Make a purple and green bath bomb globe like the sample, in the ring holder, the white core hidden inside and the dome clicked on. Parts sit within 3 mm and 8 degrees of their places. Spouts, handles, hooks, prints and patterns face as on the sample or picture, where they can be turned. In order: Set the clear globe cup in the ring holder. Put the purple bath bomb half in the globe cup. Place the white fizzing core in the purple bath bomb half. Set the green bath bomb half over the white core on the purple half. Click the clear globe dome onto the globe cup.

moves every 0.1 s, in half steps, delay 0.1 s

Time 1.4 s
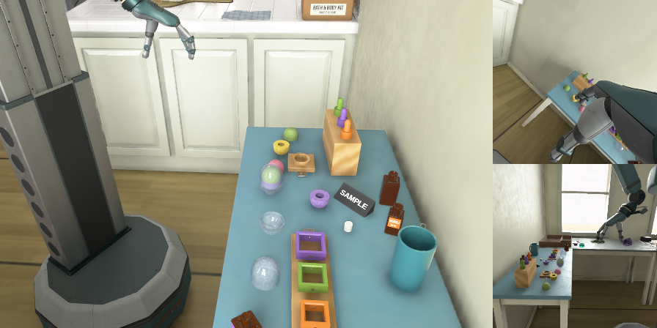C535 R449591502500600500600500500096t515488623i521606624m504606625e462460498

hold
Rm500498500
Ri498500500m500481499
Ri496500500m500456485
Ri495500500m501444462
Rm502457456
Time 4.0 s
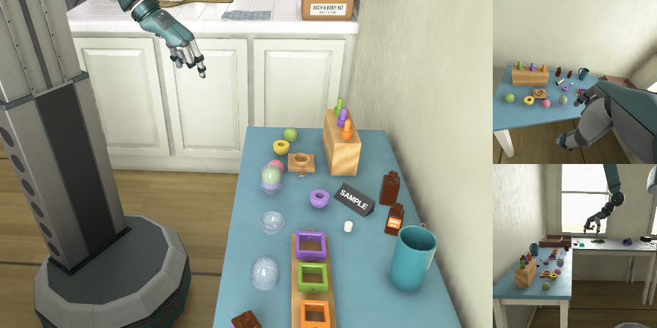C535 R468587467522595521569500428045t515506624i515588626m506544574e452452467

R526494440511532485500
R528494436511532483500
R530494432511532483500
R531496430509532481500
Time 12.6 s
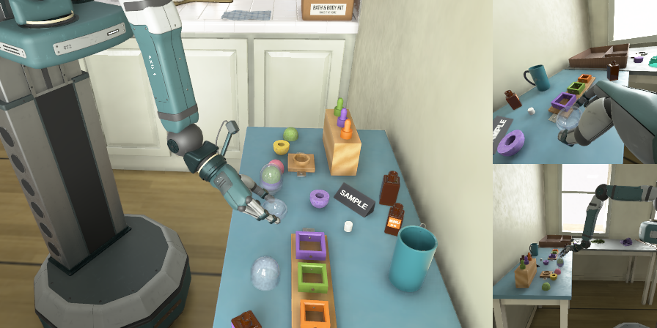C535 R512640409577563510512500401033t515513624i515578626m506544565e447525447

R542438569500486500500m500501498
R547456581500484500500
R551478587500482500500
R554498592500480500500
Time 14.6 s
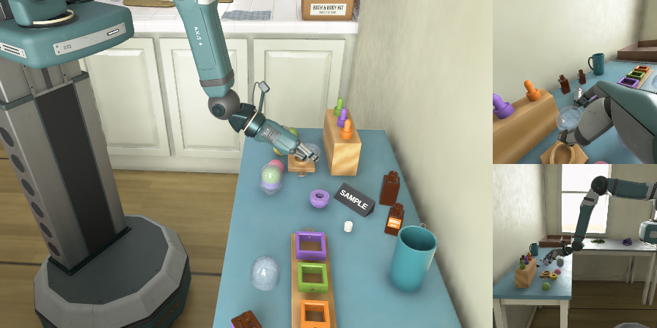C535 R536638458569563535544500410033t515513624i515578626m506545562e459523472

R487518551500492500500
R492526536500494500500
R497528518
R500524506
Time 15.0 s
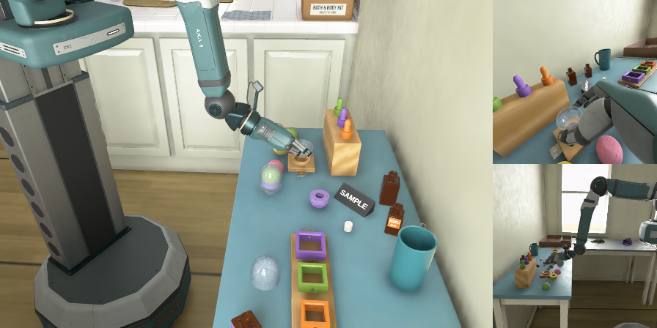C535 R533642467567563538549500413033t515513624i515578626m506545562e461525476

R500520502
R498516500
R498510500
hold
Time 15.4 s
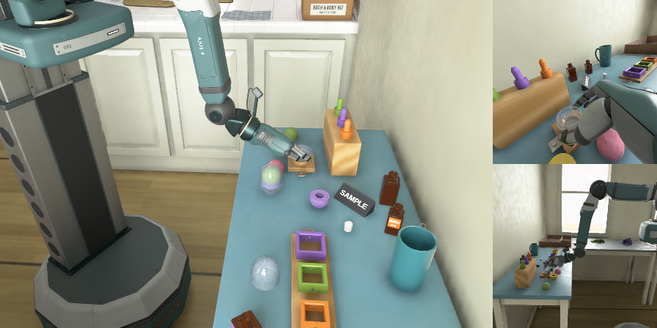C535 R533646467567563538549501413033t515513624i515578626m506545562e462529477

hold
Rt500509499i501492499
Rt500503500i500497500
Rt500499500i500501500
Rt500497500i500503500
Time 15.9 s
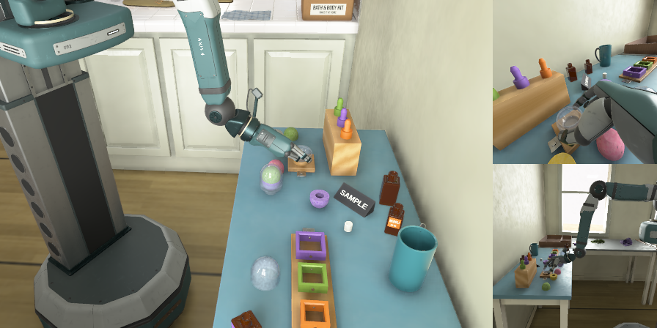C535 R533646467567563538549501413034t515513624i515578626m506545562e462530477

Rt500495500i500505500
Rt500493500i500508500m500499505
Rt500496500i500506500m500499506
Rt500499500i500503500m500500506
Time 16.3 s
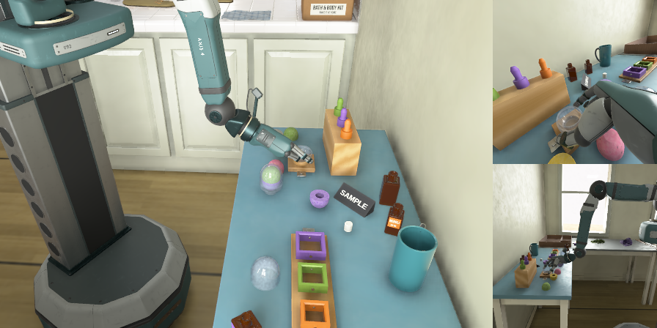C535 R533646467567563538549501413042t515507624i515585626m506544565e462529477

Rm500500506
Rm500500506
hold
hold
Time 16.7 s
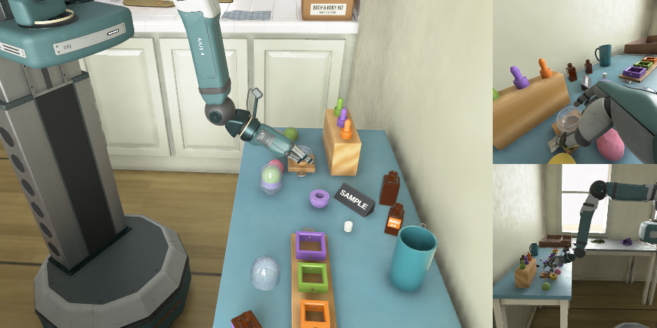C535 R533646467567563538549501413043t515507624i515587626m506544573e462529477

R500482498t500504500i500496500
R500462494
R497448478500504500500t500504500
R495444458500508502500t500501500i500499500
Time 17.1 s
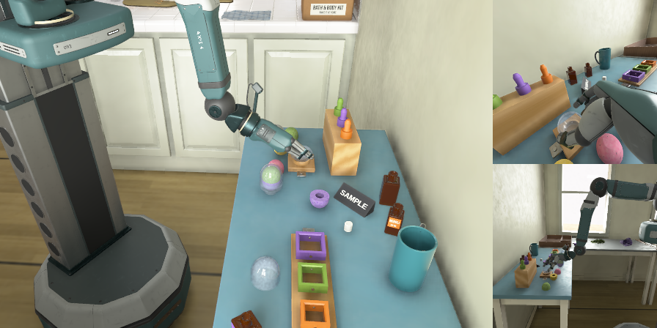C535 R533641466567563538549500413038t515510624i515583626m506544574e461526476

R494454433498510504500t500505500i500495500m500500499
R492468413496512506500t500501500i500499500m500499500
R490482401495514508500t500505500i500495500m500500499
R490490399497514508500t500499500i500501500m500500501
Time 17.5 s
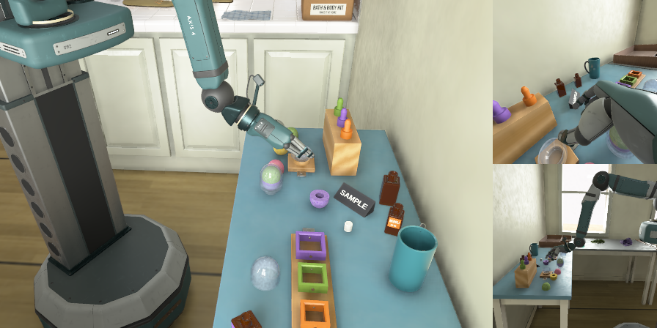C535 R532633451568566531542500409034t515513624i515580626m506544574e457517471

R490500399497514508500
R490508403495512508500t500498500
R489518415495510508500
R490524431498508506500
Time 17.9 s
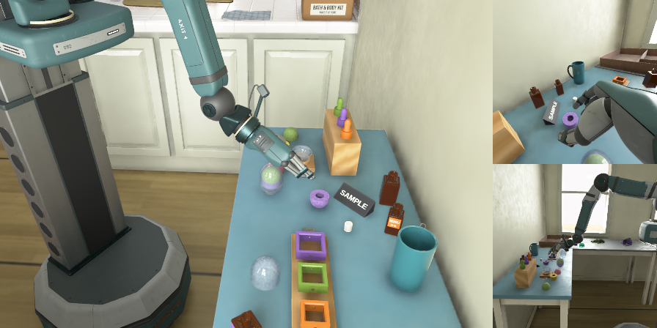C535 R530633433567570525534500406035t515513624i515581626m506544574e453517462

R493526455
R496520474500504502500
R497512488
R498504494
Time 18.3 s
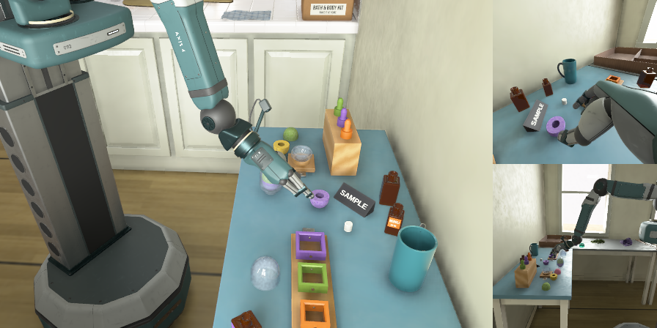C535 R529638423566572521530501405035t515513625i515581626m506544574e452522457

hold
hold
hold
R516510505500498500500
R533522512500496500500
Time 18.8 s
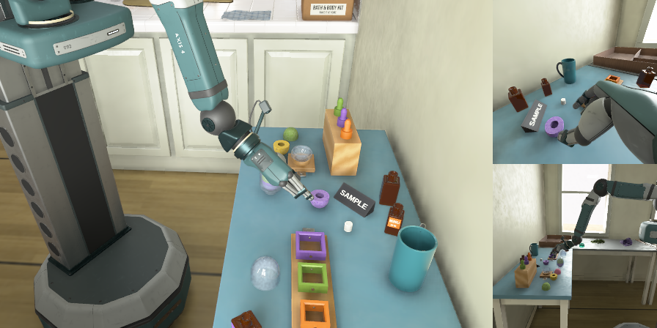C535 R529638423566572521530501405035t515512625i515581626m506544574e452522456

R543534517500494500500
R541536515498494500500
R529532510
R516524505500498498500
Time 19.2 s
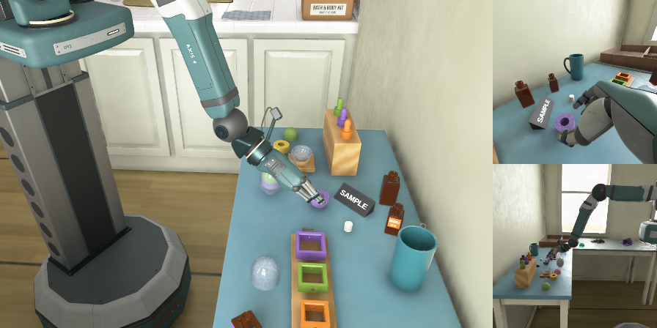C535 R536644425565572523533500406035t515512625i515581626m506544574e455530458

R506514502
R500506500500500500500
hold
R500498500
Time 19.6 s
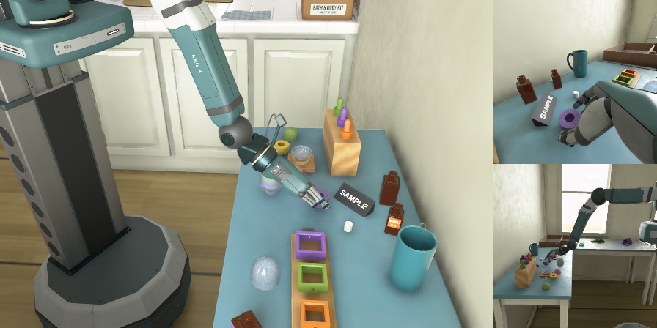C535 R539648426565572524534500406035t515512625i515581626m506544574e455535459

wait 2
Rt500505500i500495500
hold
Rt500505500i500495500
Rt500504500i500494500
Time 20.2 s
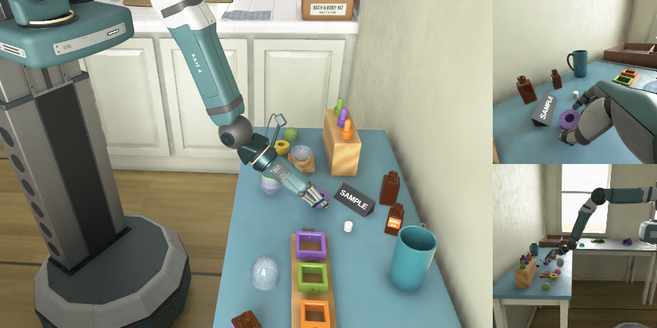C535 R539648426565572524534500406030t515515625i515578626m506544574e455534459

Rt500504500i500494500
Rt500504500i500493500
Rt500502499i500496499
Rt501506499i501493498m500500498
